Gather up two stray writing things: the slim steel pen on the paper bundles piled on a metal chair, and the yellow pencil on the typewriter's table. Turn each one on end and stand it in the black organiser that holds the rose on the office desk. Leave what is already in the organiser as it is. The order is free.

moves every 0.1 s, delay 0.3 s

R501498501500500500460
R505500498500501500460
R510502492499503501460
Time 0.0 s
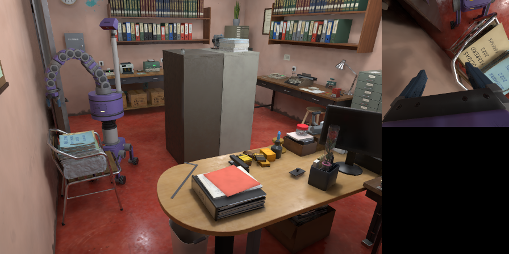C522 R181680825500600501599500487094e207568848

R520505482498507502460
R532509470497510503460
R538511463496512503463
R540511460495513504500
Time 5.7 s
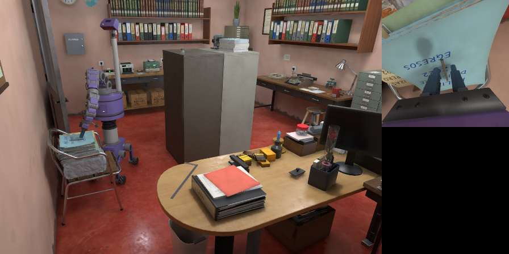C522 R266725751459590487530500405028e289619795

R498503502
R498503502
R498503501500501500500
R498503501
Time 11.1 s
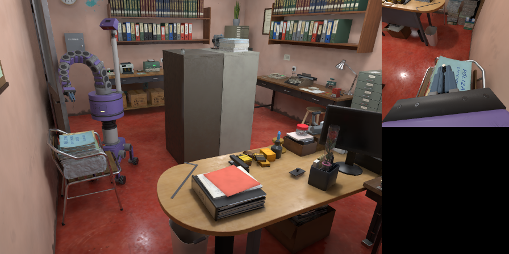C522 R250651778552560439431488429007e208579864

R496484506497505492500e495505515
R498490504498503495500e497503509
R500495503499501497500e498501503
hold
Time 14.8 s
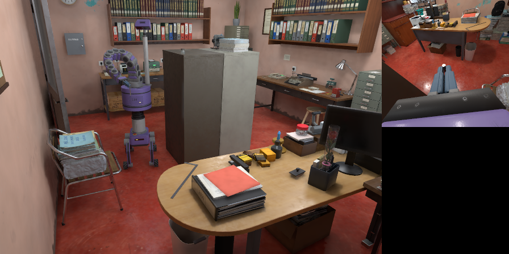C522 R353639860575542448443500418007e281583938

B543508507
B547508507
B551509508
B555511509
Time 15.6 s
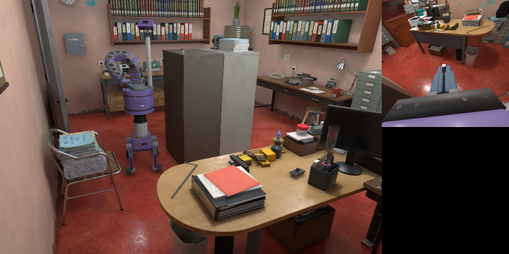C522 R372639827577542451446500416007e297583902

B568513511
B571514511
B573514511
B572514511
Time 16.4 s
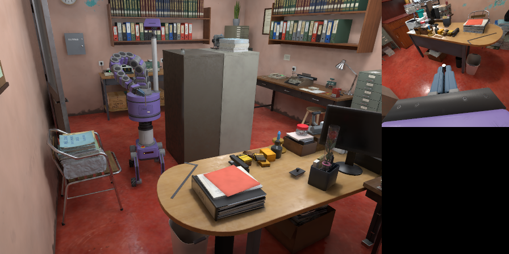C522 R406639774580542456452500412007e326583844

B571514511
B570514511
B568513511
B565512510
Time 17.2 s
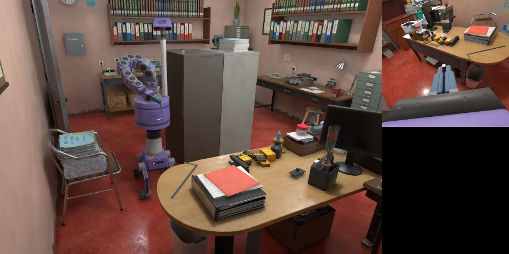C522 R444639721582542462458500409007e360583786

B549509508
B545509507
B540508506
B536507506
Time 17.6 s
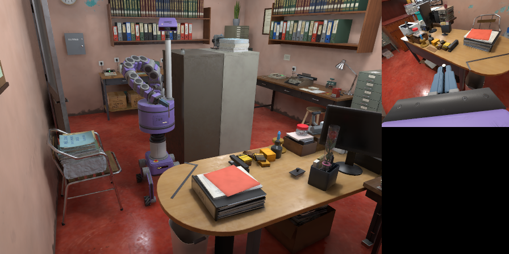C522 R461639701583542464460500408007e374583763

B531506505
B526505504
B521503503
B516502503
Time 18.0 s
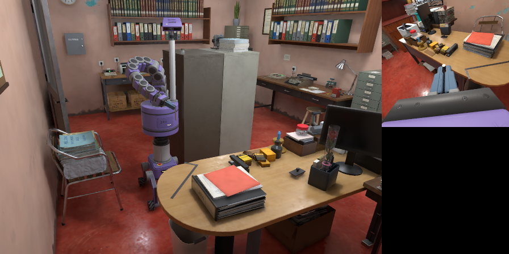C522 R473639686584542466462500407007e386583747

B510502502
hold
B502502500
B502506500
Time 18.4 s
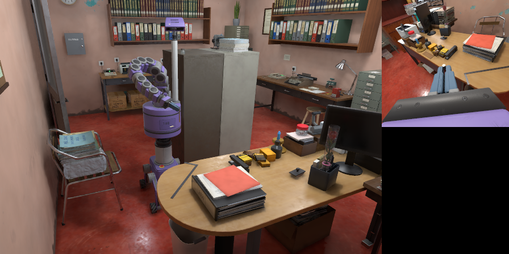C522 R480639678584542467463500407007e392583738

B504511500
B507517500
B509522500
B511527500
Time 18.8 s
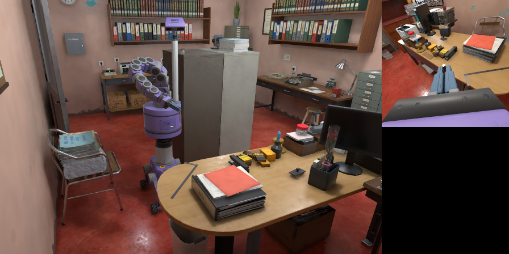C522 R481639677585542467463500407007e393583737

B513532500
B515536500
B517540500
B519545500
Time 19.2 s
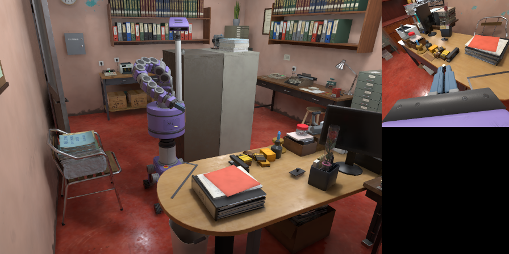C522 R491639678584542467463500407007e404583737

B520549500
B522553500
B523556500
B525559500
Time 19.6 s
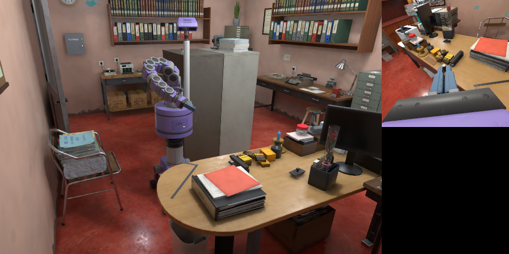C522 R510639678584542467463500407007e423583738

B526561500
B526563500
B527566500
B528567500
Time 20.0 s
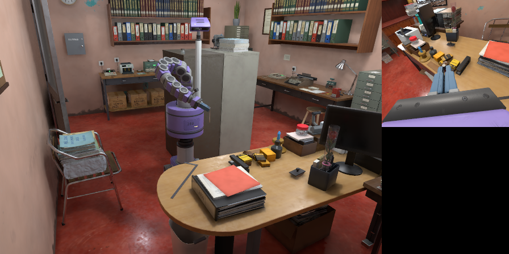C522 R536639678584542467463500407007e449583738

B528568500
B528568501
B529569501
B529568500
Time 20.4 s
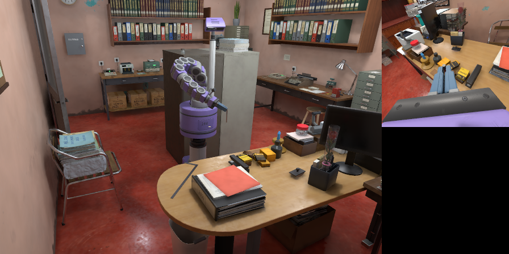C522 R567639679584542467463500407007e479583738

B529568500
B527566500
B527565500
B527564500
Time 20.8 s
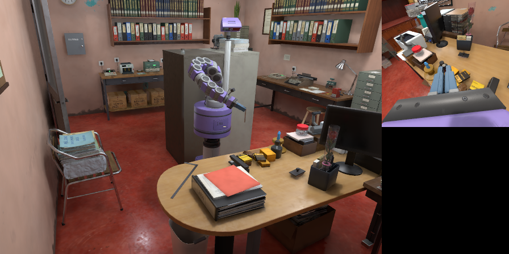C522 R599639679584542467463500407007e511583739

B525561500
B524558500
B523555500
B521551500
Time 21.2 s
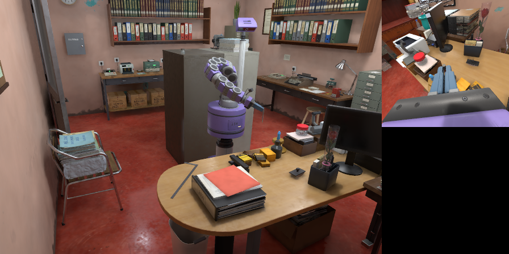C522 R634639679584542467463500407007e549583739

B520548500
B518544500
B517540500
B515535500
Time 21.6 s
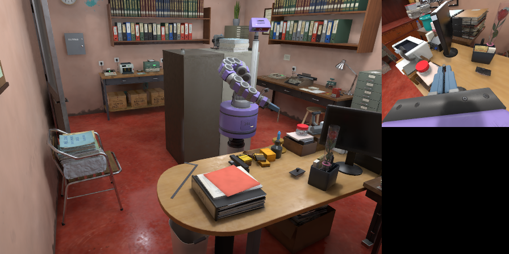C522 R657639680584542467463500407007e568583740

B513531500
B510526500
B508520500
B506515501
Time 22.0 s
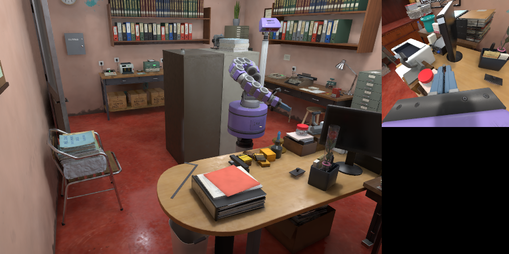C522 R676639680584542467463500407007e587583740

B504510501
B502505500
hold
hold
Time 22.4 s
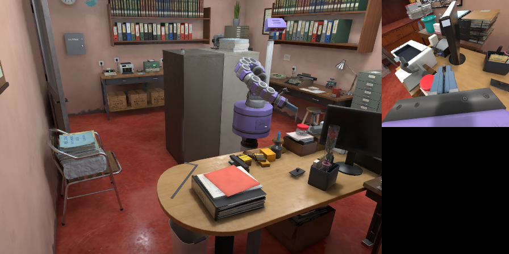C522 R687639681584542467463500407007e597583740

hold
hold
R501500494500501500500
R503501484500503500500e509499487
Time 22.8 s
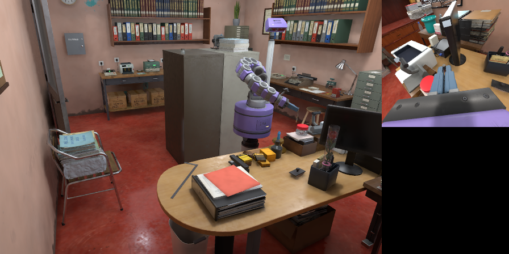C522 R687639681584542467463500407007e599583740

R508504469500506500500e518498477
R510505456499508500500e524499470
R511507449499510500500
R511507448499510500500
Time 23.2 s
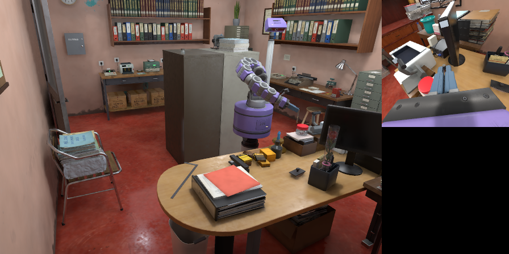C522 R688640677584542466462501408007e601582737

R510506448499510500500
R510506449499511500500
R511508449499511500500
R510507449499511500500
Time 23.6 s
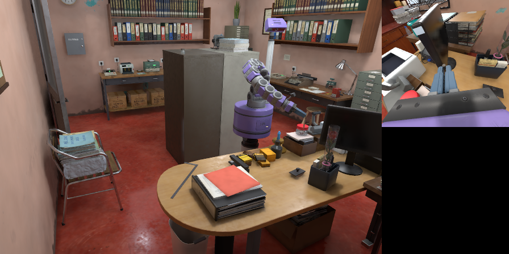C522 R694644653579542456451501413007e616584721

R509506449499511501500e541507473
R509507449499511501500e544508472
R510506450499511500500
R510506450498510500500
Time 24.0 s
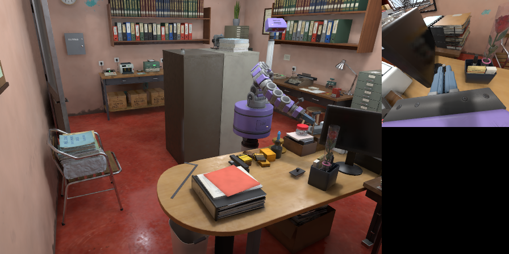C522 R698647634574542447441501419007e628588712

R511507453498509500500
R512509456498508500500
R514514463498507500500
R516519470
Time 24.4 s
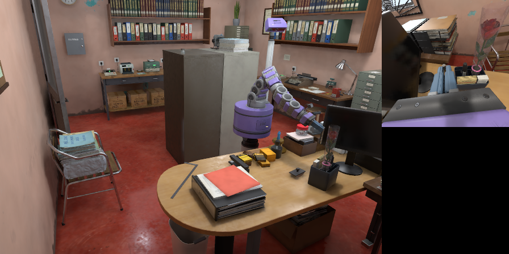C522 R703651611565543438431501428007e647592700

R515519478
R513517485
R510513491
R506508495
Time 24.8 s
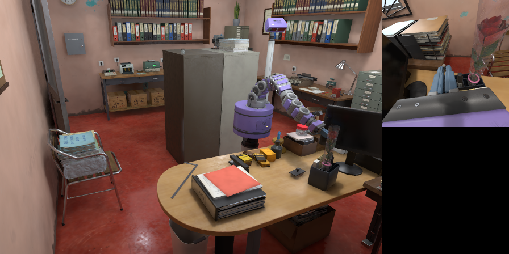C522 R709658594560543432425500434007e663605691

R502502498
hold
hold
hold
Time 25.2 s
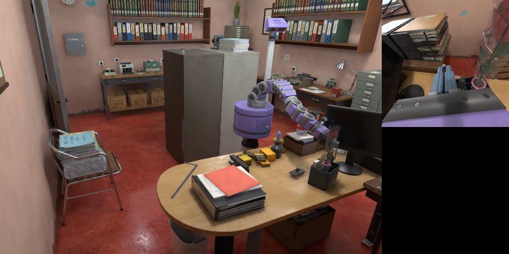C522 R714664589559542432425500434007e669614687

hold
hold
R500499502
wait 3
R498501501
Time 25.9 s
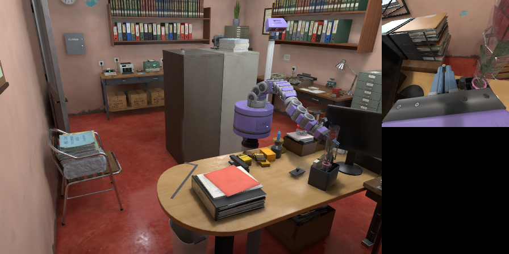C522 R714665589559542431424500434007e669615687

R498504501
R498510500
R498515500
R498518500
R499517500
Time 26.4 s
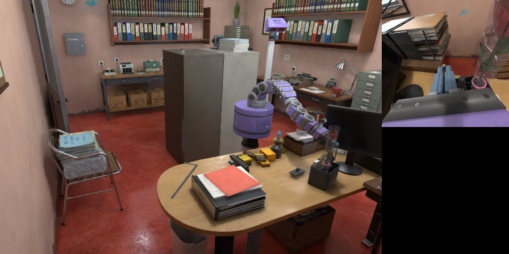C522 R714667589559542432425500434007e669616687

R500518501
R500519501
R499517501
R499514501
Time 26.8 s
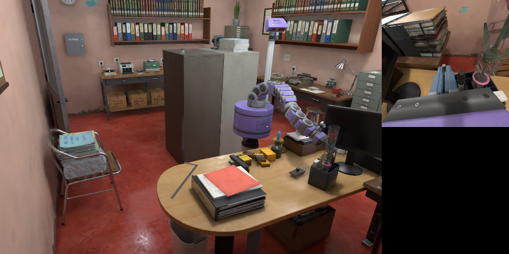C522 R713677588559542432425500434007e670626687

R499511502
R500507502
R500501501
hold
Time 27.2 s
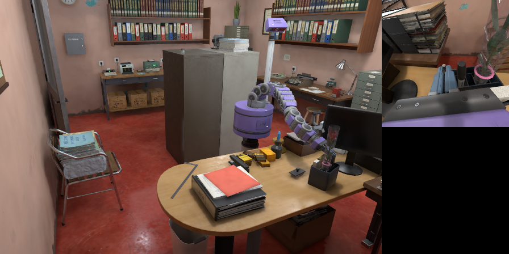C522 R713683588559542431424500435007e671631687

hold
hold
hold
hold
hold
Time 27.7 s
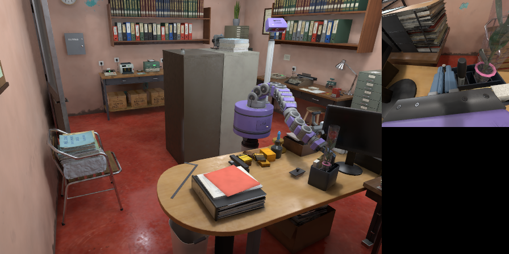C522 R713685588559542431424500435007e672633687

R500497501
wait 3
R499498501500500500510
R499498501500500500508
hold
